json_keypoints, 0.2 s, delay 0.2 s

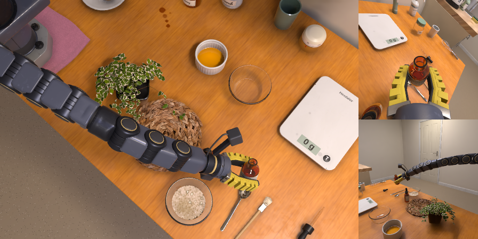R 702 99 908, 73 48 -48, 66 -68 33, 33. Camera 677 -87 1668, -21 23 -95, 75 66 -1
{"arm": {"points": [614.3, 40.8, 964.9, 684.8, 116.9, 898.9, 719.9, 80.9, 916.5]}}

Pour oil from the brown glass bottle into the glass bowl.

{"arm": {"points": [612.9, -18.7, 965.9, 686.8, 53.5, 903.8, 702.7, 43.6, 915.0]}}
